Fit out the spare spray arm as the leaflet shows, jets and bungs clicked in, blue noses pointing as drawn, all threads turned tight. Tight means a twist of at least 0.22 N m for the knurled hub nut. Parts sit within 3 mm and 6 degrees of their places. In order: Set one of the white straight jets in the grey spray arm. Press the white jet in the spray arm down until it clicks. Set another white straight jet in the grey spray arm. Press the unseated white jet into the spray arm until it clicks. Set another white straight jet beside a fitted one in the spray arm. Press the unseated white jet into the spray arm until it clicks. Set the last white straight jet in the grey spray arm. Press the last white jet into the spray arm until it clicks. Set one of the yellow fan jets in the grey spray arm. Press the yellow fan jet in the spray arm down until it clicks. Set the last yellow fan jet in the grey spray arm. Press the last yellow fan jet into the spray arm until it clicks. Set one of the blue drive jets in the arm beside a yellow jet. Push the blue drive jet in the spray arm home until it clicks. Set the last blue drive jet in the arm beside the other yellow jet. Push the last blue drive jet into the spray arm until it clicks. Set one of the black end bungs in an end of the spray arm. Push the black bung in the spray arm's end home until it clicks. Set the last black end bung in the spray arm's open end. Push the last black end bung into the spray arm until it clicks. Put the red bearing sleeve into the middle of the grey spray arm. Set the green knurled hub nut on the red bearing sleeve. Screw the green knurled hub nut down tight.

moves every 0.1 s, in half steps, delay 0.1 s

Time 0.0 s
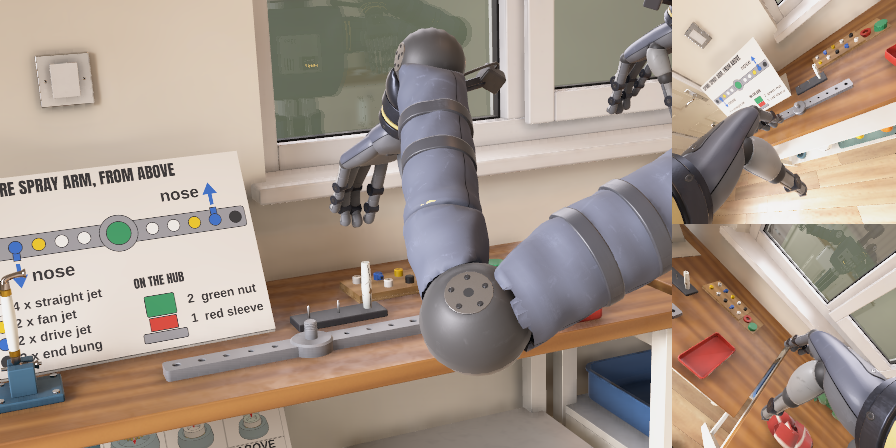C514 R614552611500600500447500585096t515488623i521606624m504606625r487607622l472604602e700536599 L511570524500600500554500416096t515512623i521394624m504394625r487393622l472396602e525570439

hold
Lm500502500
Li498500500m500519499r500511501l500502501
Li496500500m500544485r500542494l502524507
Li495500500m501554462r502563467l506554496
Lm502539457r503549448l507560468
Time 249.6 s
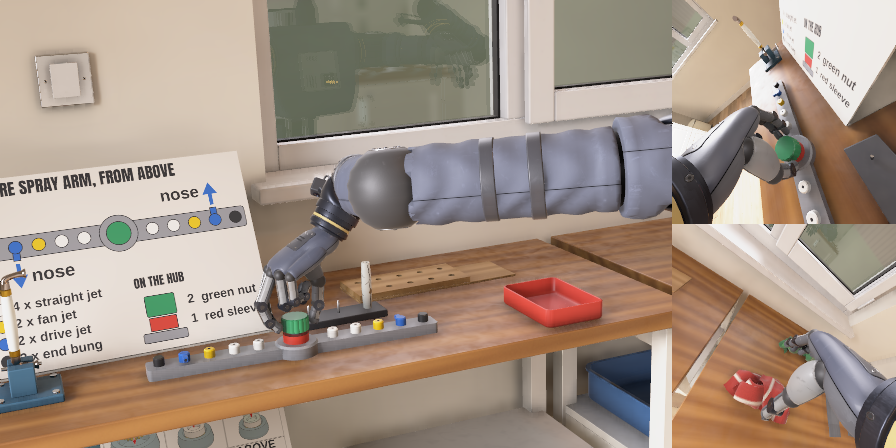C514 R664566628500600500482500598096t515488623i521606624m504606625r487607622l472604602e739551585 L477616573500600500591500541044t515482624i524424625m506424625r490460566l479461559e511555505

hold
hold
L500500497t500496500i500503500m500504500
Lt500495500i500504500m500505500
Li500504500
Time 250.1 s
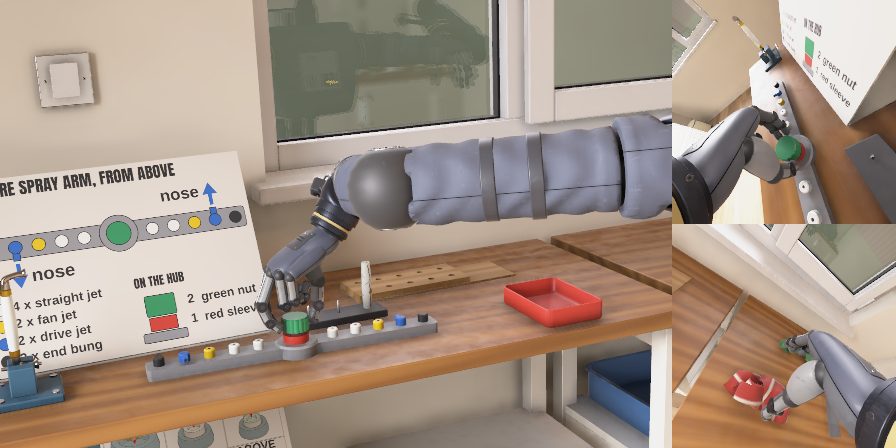C514 R664566628500600500482500598096t515488623i521606624m504606625r487607622l472604602e739551585 L477616573500600500591500540040t515481624i524425625m506426625r490460566l479461559e511554505

Lt500501500i500504500m500505500
Li500504500m500500501
Lt500497500i500501500m500501500
Lt501486498i499504499m500505498r500499498l500499498
Lt502481496i499506498m500508497r500500497l501500497
Lt501486497i499506499m500506498r500500497l501500497
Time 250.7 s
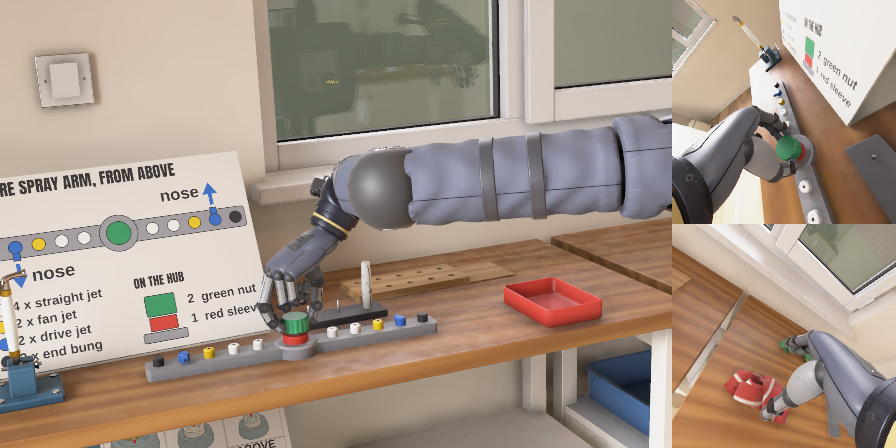C514 R664566628500600500482500598096t515488623i521606624m504606625r487607622l472604602e739551585 L477616573500600500591500540034t515479624i524429625m506430625r490460565l479461559e511554505

L499506499t501485497i499507499m500507498r500500497l501499497
L497510500501506499500m499508497r500500497l501500498
L497510500501540499500t502483496i499508498r500500497l500500498
L497510500500578500500t502481495i499509498m500509497r500500497l500500498
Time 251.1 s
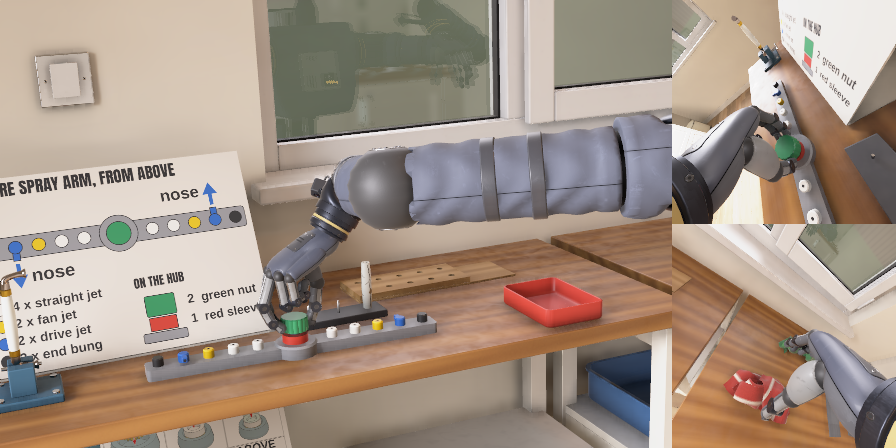C514 R664566628500600500482500598096t515488623i521606624m504606625r487607622l472604602e739551585 L477616573500600500592500539033t515478624i523429625m506430625r490460561l479460555e511555504

L499510499500596500500t502478494i499510498m500510497l500500498
L499510499500600500500r500499498l500499498
L499510499500598500500t501478494
L499510499500594500500r499499498
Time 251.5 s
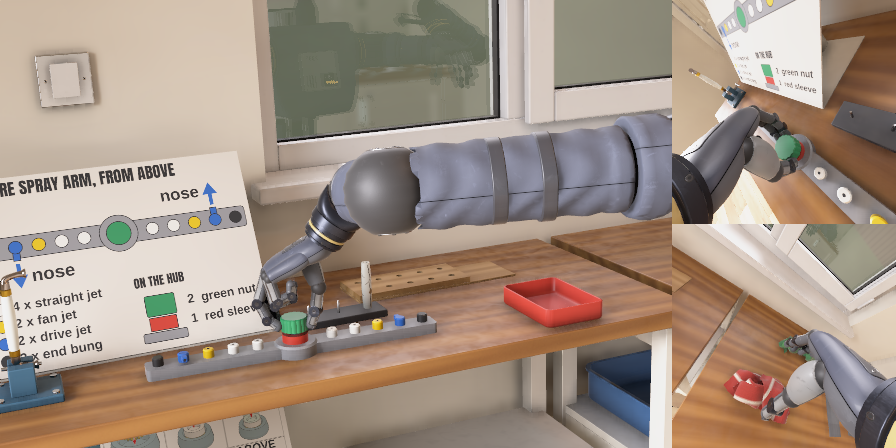C514 R664566628500600500482500598096t515488623i521606624m504606625r487607622l472604602e739551585 L477617573501600500597500475032t516477624i524430625m506431624r490460558l479460553e509552488

L499510499500586500500
L499510499500576500500t500478494i499511497r500499499l500499499
L499510499500566500500
L499510499500560500500
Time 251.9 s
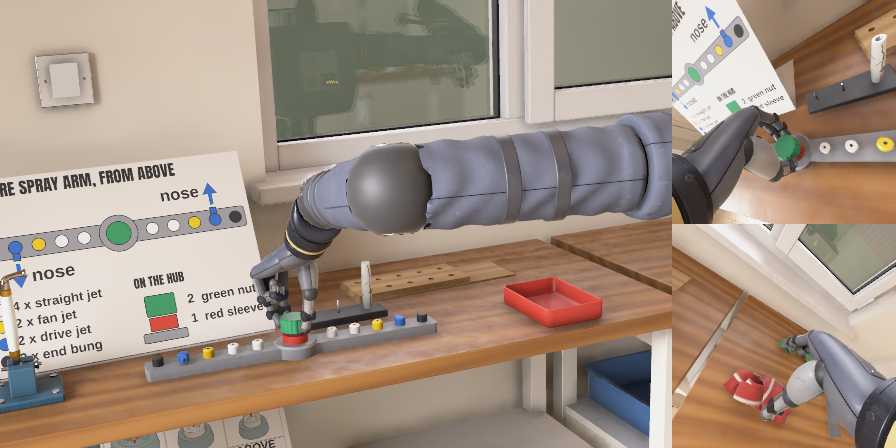C514 R664566628500600500482500598096t515488623i521606624m504606625r487607622l472604602e739551585 L476617573500600500563500422032t516477624i524430625m505431624r490459557l478459552e510549479

L500510497500556500500r499498499l500499500
L501510499500554500500
L500510500500556500500
L499510499499560499500
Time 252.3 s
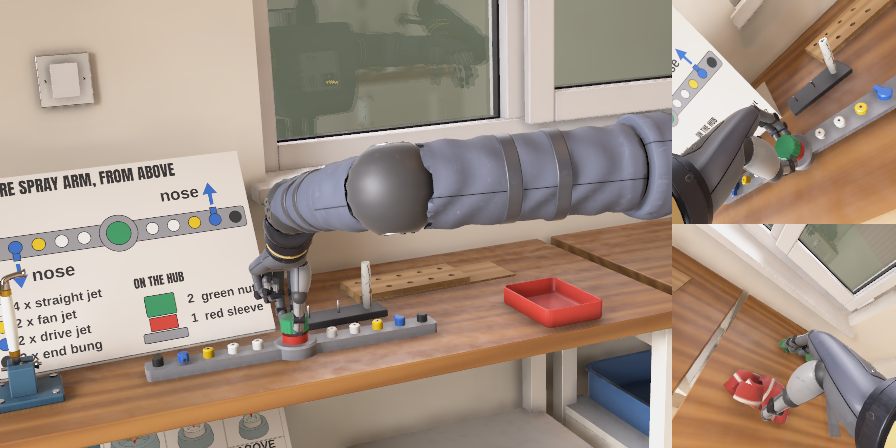C514 R664566628500600500482500598096t515488623i521606624m504606625r487607622l472604602e739551585 L476617573500600500525500403032t515477624i524430625m505430625r490457556l478458551e510549479

L500510497499564499500
L500510497500572500500
Re501500501 L500510500500582500500e498516574
L500510500500584500500t500484496i499508498m500507498e502516589
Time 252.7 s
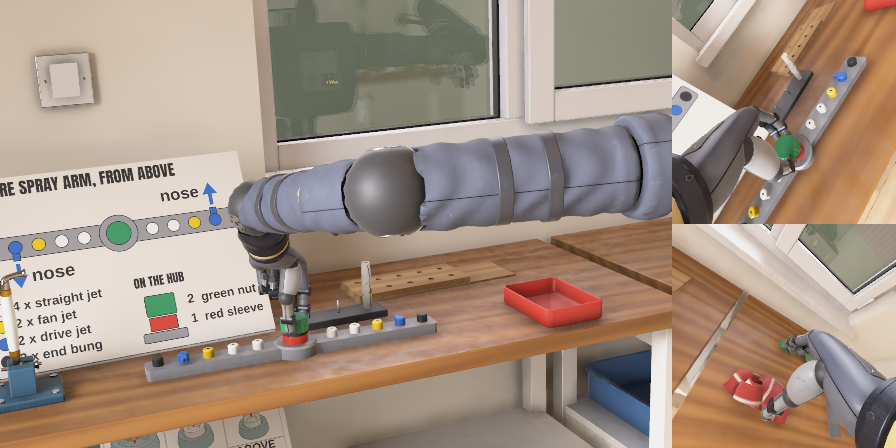C514 R664566628500600500482500598096t515488623i521606624m504606625r487607622l472604602e739551585 L476617573500600500478500403032t515477624i524429625m505430625r489457556l478458551e509552486

Re500496500 L501506499500556500500t500495499i500503499m500503499
L501502499t500501500i500499500m500499500
L501498499t500502500i500498500m500498500
L501496499499494499500t500503500i500497500m500497500
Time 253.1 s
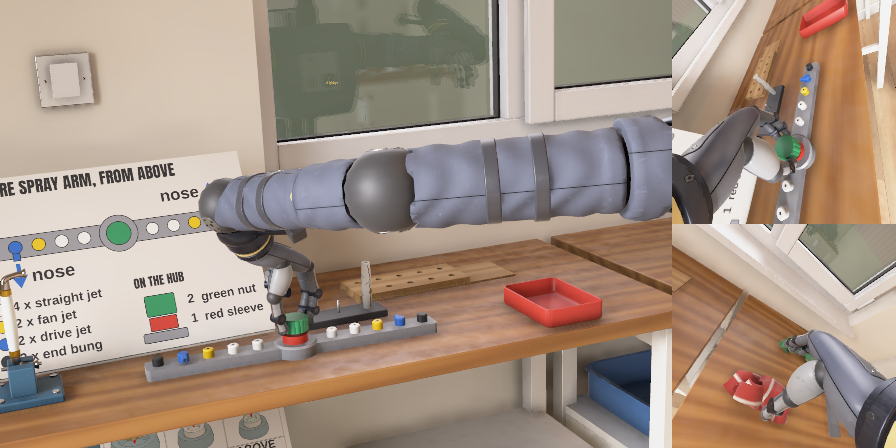C514 R664566628500600500482500598096t515488623i521606624m504606625r487607622l472604602e739551585 L476617573500600501442500419034t515478624i524429625m505429625r489457556l478458551e510554498

L503496500499462499500i500497500m500497500
L503498500500430500500i500498500
L500498497500420500500t500501500m500498500r500501501l500500501
L500498497500426500500r500502502l500501502
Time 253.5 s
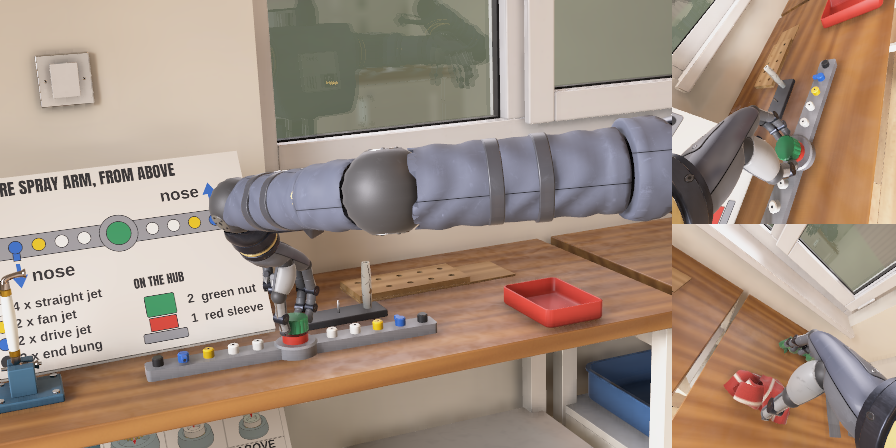C514 R664566628500600500482500598096t515488623i521606624m504606625r487607622l472604602e739551585 L477617573500600499466500406040t515481624i524425625m505426625r489457556l478458551e509552489

L501500501500434500500t500501500i500499500r500501504l500501503
L501500501500440500500m501499500r500501503l501502505
L500500500500444500500i500499501r500501506l501501503
L500500500500446500500t500501501l500500503
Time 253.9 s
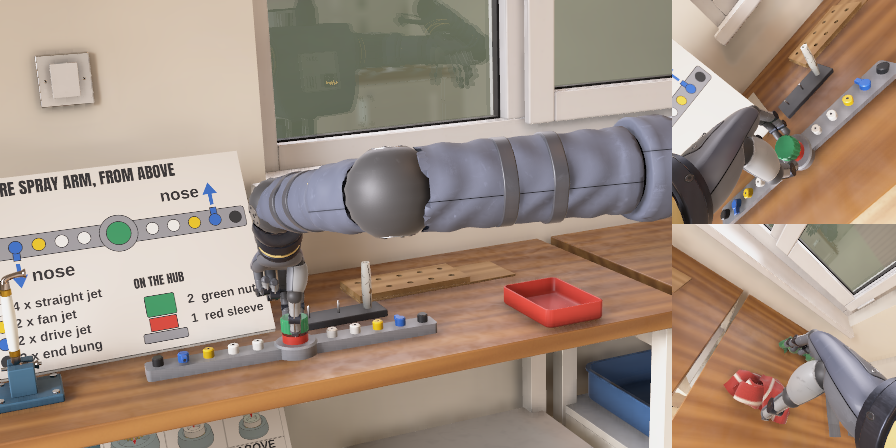C514 R664566628500600500482500598096t515488623i521606624m504606625r487607622l472604602e740551585 L477616573500600499516499401042t515482624i524424625m506424625r490458560l478459554e510550479

L500500500500446500500r500501505l500500502
L500500500500444500500r500500502
L500500500500438500500r500500502l501500501
L500500500500432500500l501500501
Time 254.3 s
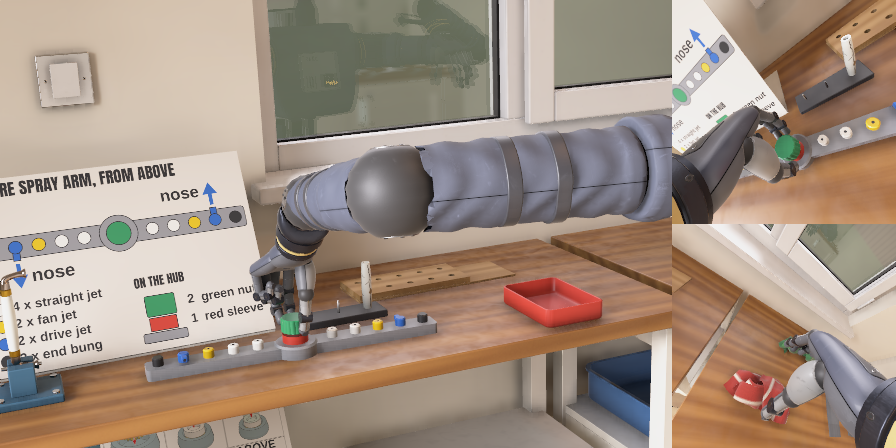C514 R664566628500600500482500598096t515488623i521606624m504606625r487607622l472604602e740551585 L477616573500600500554499416044t515483625i524424626m506424625r490460565l478460558e510550477

L500500500500422500500
L499500501500412500500l500501501
L499498501500406500500
L499500501500404500500e498510579
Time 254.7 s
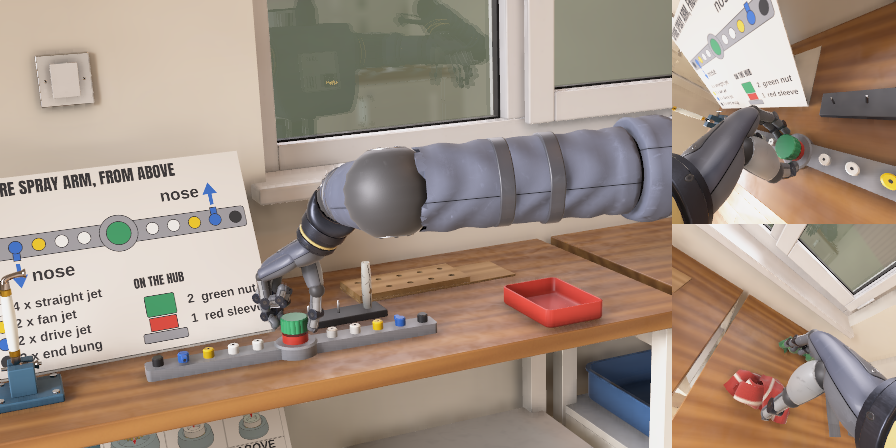C514 R664566628500600500482500598096t515488623i521606624m504606625r487607622l472604602e740551585 L477616573501600500591499459044t515483625i524424626m506424625r490460566l478460559e510551484

L500500500499402501500
L501498501497408500500
L503502500499440499500
L501502499499472499500
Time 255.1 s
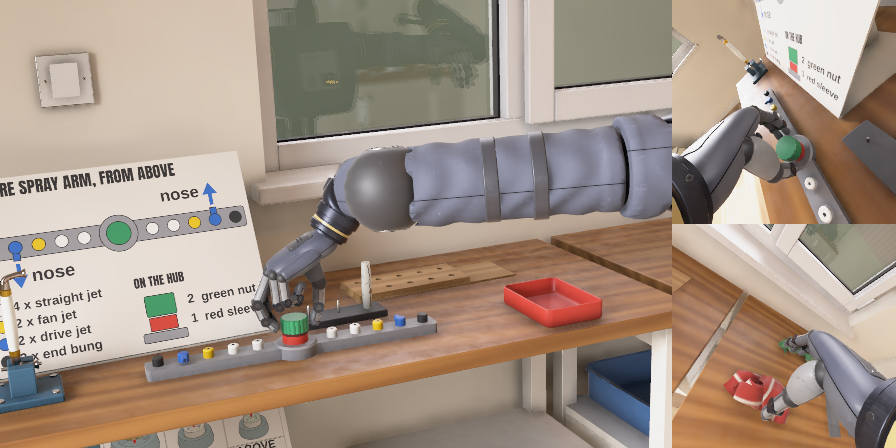C514 R664566628500600500482500598096t515488623i521606624m504606625r487607622l472604602e740550585 L477616573500600501596500529044t515483625i524424626m506424625r490460566l478461559e510554501

hold
hold
hold
hold
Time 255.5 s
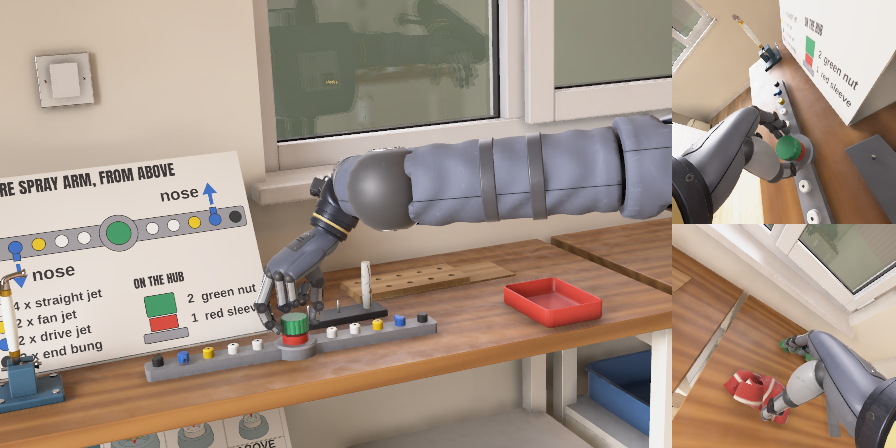C514 R664566628500600500482500598096t515488623i521606624m504606625r487607622l472604602e740550585 L477616573500600500591500541044t515483625i524424626m506424625r490460566l478461559e511555504

hold
Lt500495500i500505500m500503501
Lt500494500i500506500m500504501
Lt500494500i500506500m500505500
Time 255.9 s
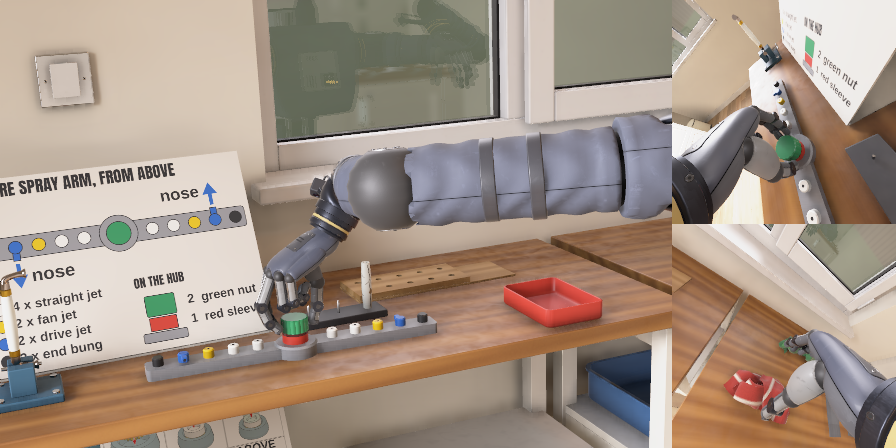C514 R664566628500600500482500598096t515488623i521606624m504606625r487607622l472604602e740550585 L477616573500600500591500540039t515480625i524427626m506425625r490460566l478461559e511555504

Lt500499500i499506500m500506500
Li499501500m500506500
Lt501493498i499504499m500502499r500500499l501500500
L500500500t502481496i499507498m500504498r500500497l501500498
Lt502473493i499512497m500508496
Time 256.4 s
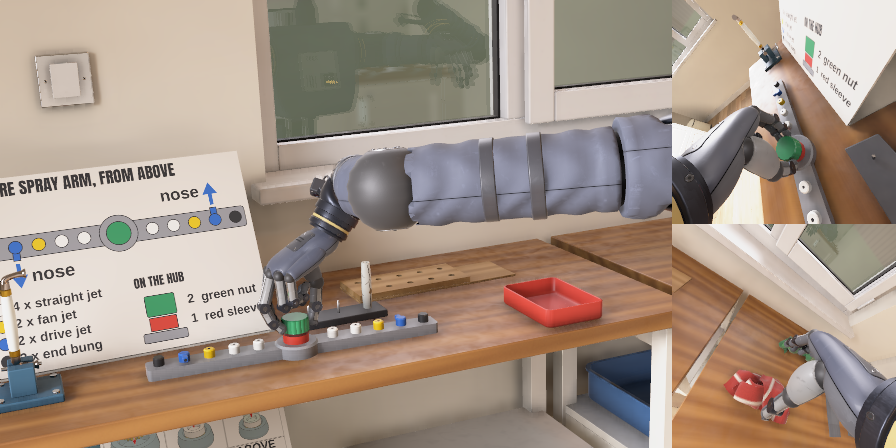C514 R664566628500600500482500598096t515488623i521606624m504606625r487607622l472604602e740550585 L477616573500600500591500540035t515480625i524430626m506430626r490460566l478461559e511555504

Lt502473492i499513496m499511496r500500497l501500497
L497506500i498514496r500500497
L497510500500506500500r500500497l501500498
L497510500500542500500r500500497l500500498
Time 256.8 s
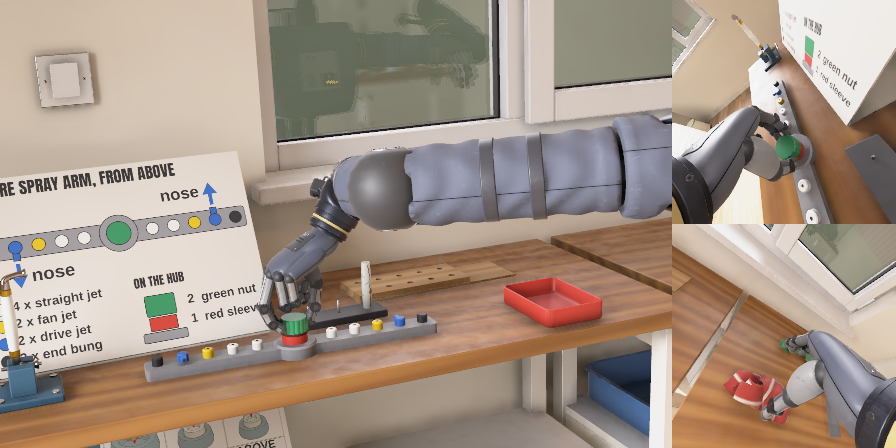C514 R664566628500600500482500598096t515488623i521606624m504606625r487607622l472604602e740550585 L477617573500600500591500541032t514477624i524430625m506430625r490460563l479461556e511555505

L497510500500578500500r500500497l500500498
L497510497500596500500
L497510497500600500500r500499497l500499498
L499510499500598500500
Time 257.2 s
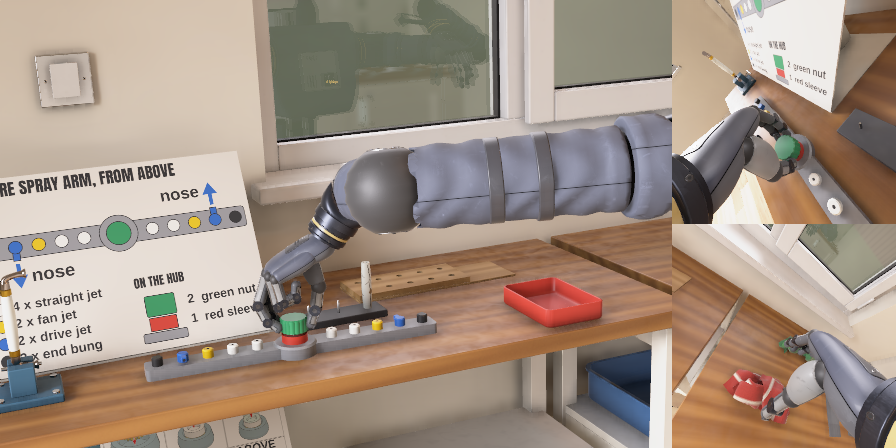C514 R664566628500600500482500598096t515488623i521606624m504606625r487607622l472604602e740550585 L476617573500600500600500493032t514477624i523430625m505430625r490460559l479460554e509553492

L499510499500594500500
L499510499500586500500r500499499l500499499
L499510499500576500500
L499510499500566500500
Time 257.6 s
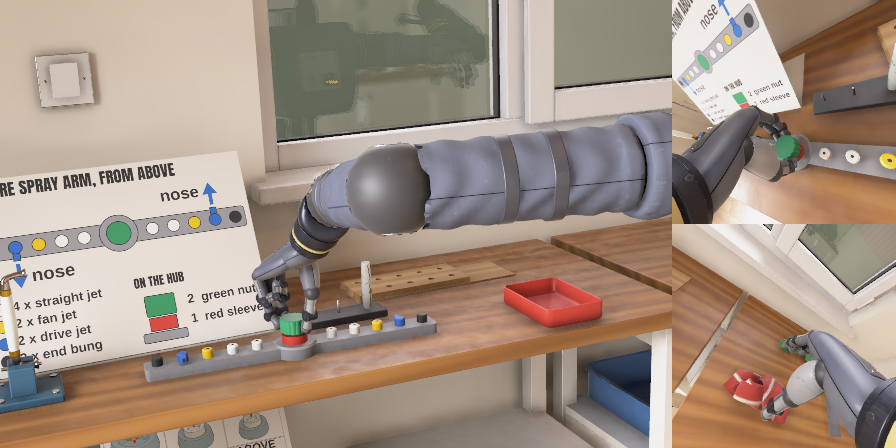C514 R664566628500600500482500598096t515488623i521606624m504606625r487607622l472604602e740550585 L476617573500600500573500431032t514477624i523430625m505430625r490459557l478459552e510550480

L499510499500560500500r500499499l500499499
L499510499500556500500
L499510499500554500500
L500510500499556499500
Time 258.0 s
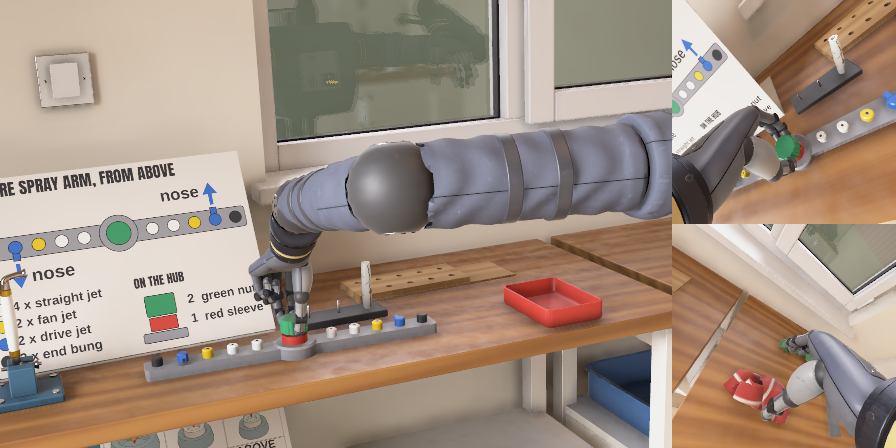C514 R664566628500600500482500598096t515488623i521606624m504606625r487607622l472604602e740550585 L476617573500600500534500406032t515477624i524430625m505430625r490458556l478458551e510549478

L499510499499558499500
L499510499500564500500
L499510499500572500500
L500510500500582500500
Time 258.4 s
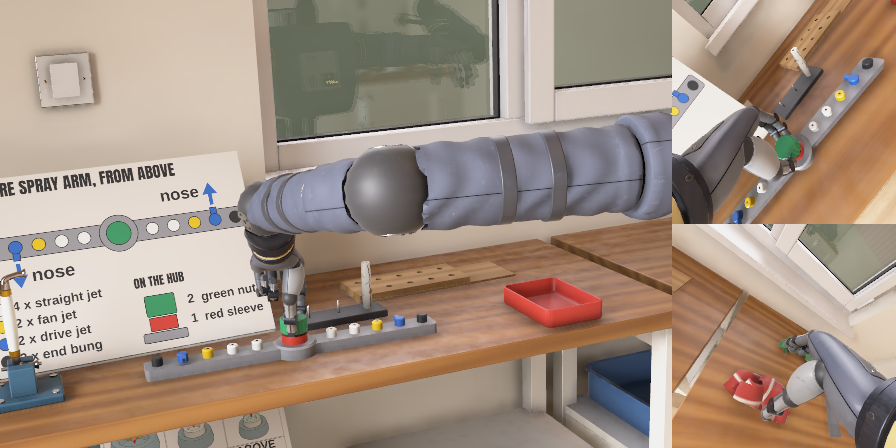C514 R664566628500600500482500598096t515488623i521606624m504606625r487607622l472604602e740550585 L476617573500600500492500400032t515477624i524430625m505430625r490458556l478458551e510551483

L500510500500584500500t501481496i499511498m501508498r500499500e501516591
L500506500500556500500t500493499i500504499m500503499
L501502501t500501500i500499500m500499500r500501500
L501500499t500502500i500498500m499498500r500501500
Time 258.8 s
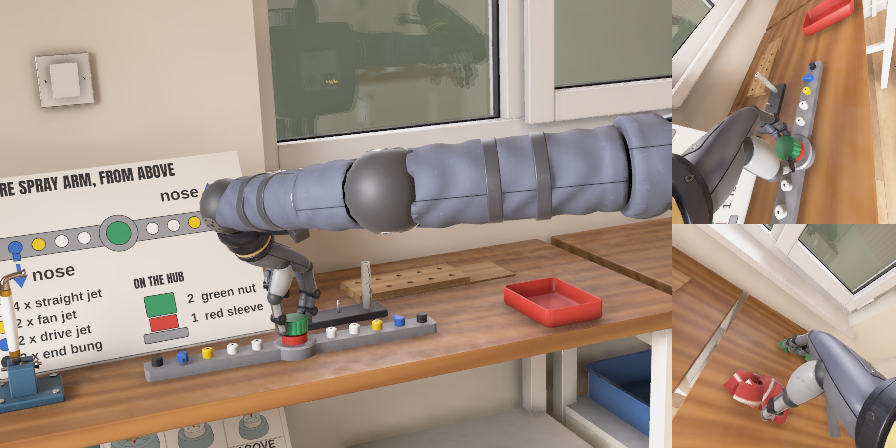C514 R664566628500600500482500598096t515488623i521606624m504606625r487607622l472604602e740550585 L476617573500600501443500418033t514478624i524430625m506430625r490457556l478458551e510554498

L501498499499496499500t500502500i500497500m500497500
L501498499499462499500t500503500i500496500m500496500
L501498501500428500500
L503498497500420500500t500503500
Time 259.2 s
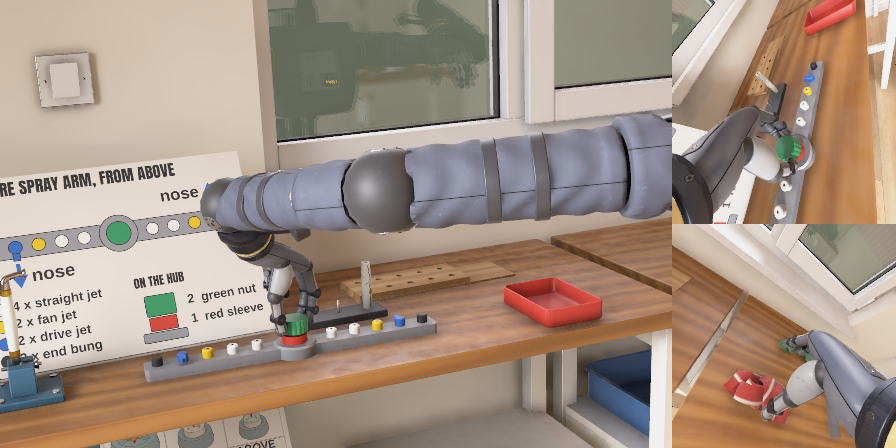C514 R663566628500600500482500598096t515488623i521606624m504606625r487607622l472604602e740550585 L476617573500600499452500413040t514481624i524426625m505426625r490458556l478458551e509553494

L503498497500426500500t501501500r500502503l500501501
L500498500501434501500m501499500r500501506l501502505
L500500503501440501500l501503505
L501500501500444500500r500500503l501502505
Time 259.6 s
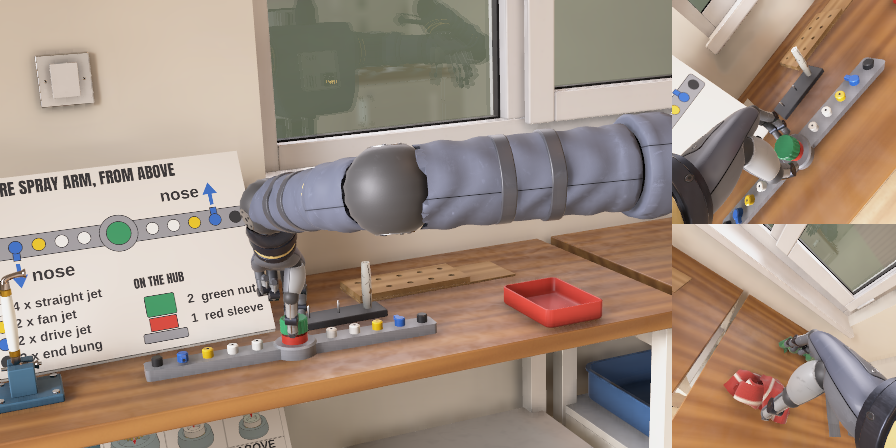C514 R664566628500600500482500598096t515488623i521606624m504606625r487607622l472604602e740550585 L477617573500600499505499400044t515483624i524424625m506424625r491460559l478459552e510550481

L500500500500446500500r500500502l500500503e502502487
L499500499500446500500r500500502l500500503
L500498500500444500500
L500498500500438500500r500500502
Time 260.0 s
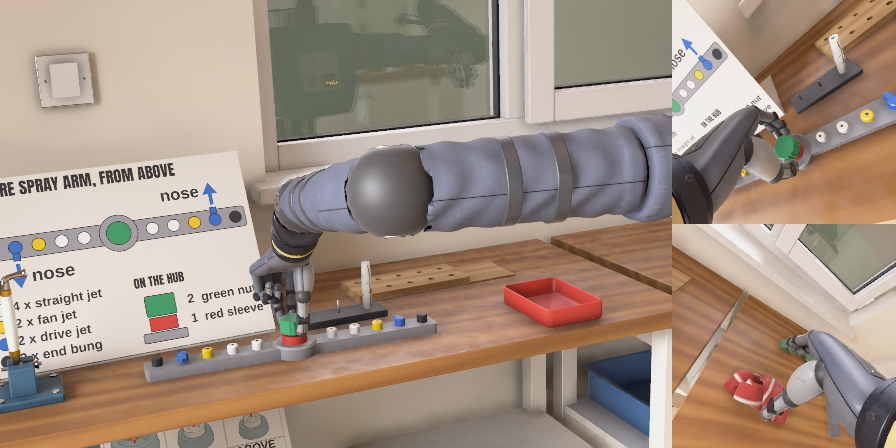C514 R664566628500600500482500598096t515488623i521606624m504606625r487607622l472604602e740551585 L477617573500600499545500411044t515483624i524424625m506424625r491460563l478461558e510550477

L500500500500432500500r500500502l500500501
L499500501500422500500
L499500501500412500500
Re501500501 L499500501500406500500e496508565
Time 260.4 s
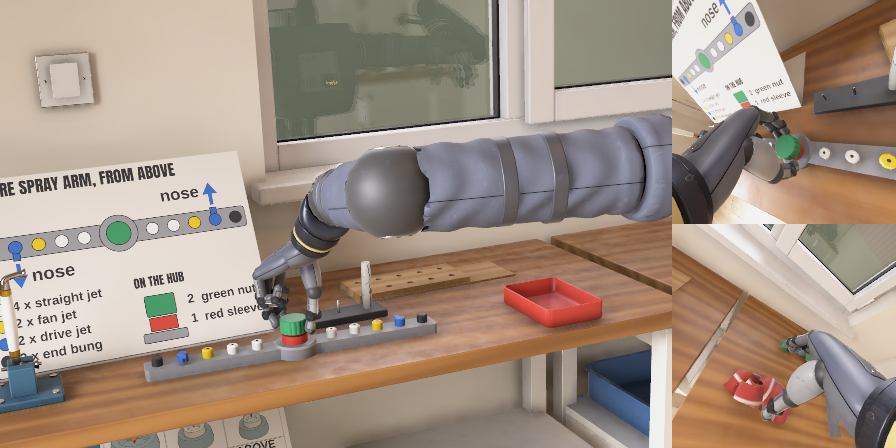C514 R664566628500600500482500598096t515488623i521606624m504606625r487607622l472604602e740551585 L477616573500600499583499444044t515483624i524424625m506424625r491460565l478461559e510551481

L500500500500404500500
L501498501499402501500
L501502499497408500500e508514586
L501502501499440499500
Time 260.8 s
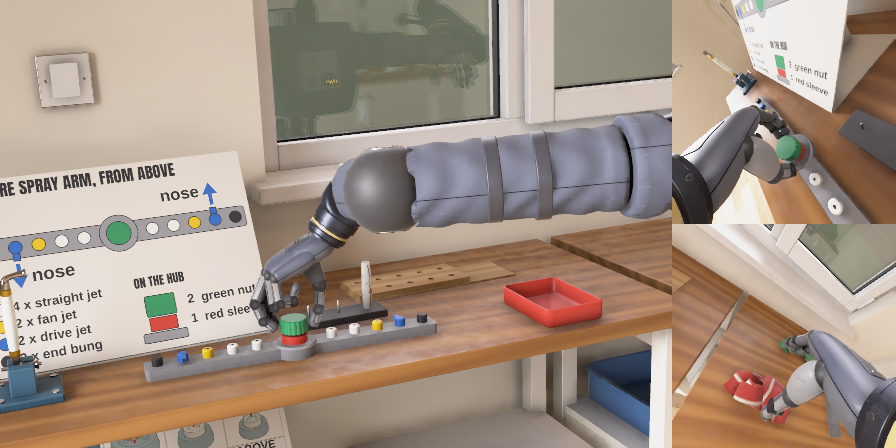C514 R664566628500600500482500598096t515488623i521606624m504606625r487607622l472604602e740551585 L476616573500600500599500513044t515483624i524424625m506424625r491460566l478461559e510553497

L500498500500474500500
L500500497500490500500
hold
hold
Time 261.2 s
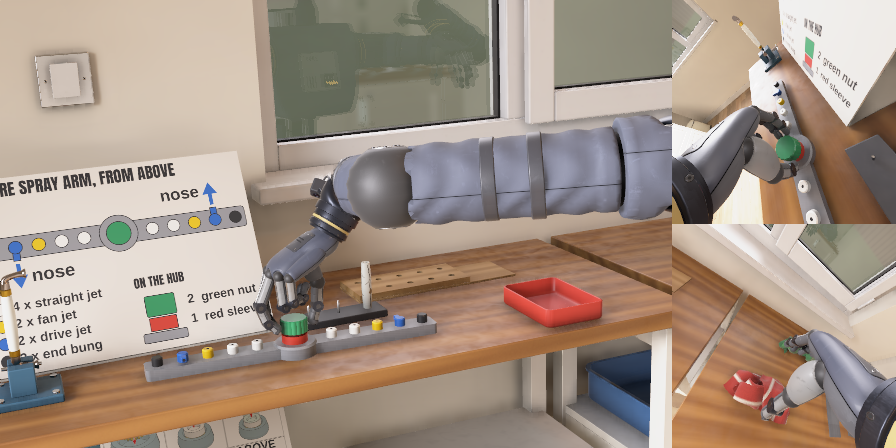C514 R664566628500600500482500598096t515488623i521606624m504606625r487607622l472604602e739551585 L476616573500600500591500541044t515483624i524424625m506424625r491460566l478461559e511554504

hold
hold
L499500499t500496500i500504500m500504500
L499500499497500500500t500495500i500505500m500505500
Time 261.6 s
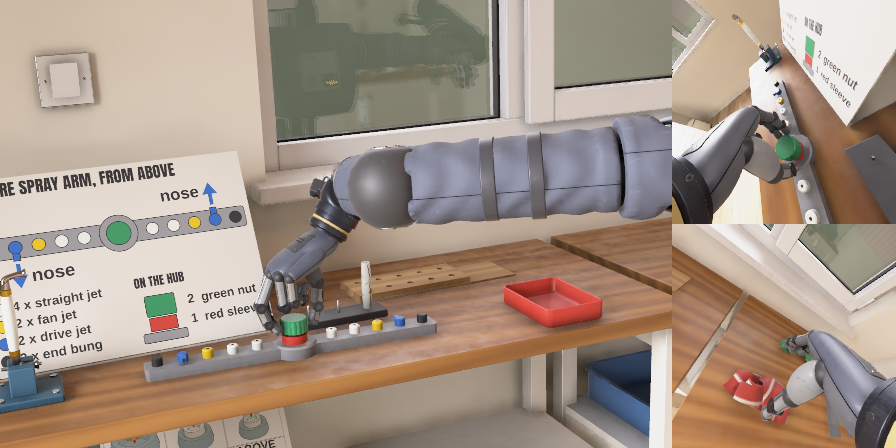C514 R664566628500600500482500598096t515488623i521606624m504606625r487607622l472604602e739551585 L477617573500600500591500541044t515483624i524424625m506424625r491460566l478461559e511554505

Lt500495500i500505500
Lt500501500i500505500m500505500
Li499500500m500505500
Lt500498500i500501500m500499500
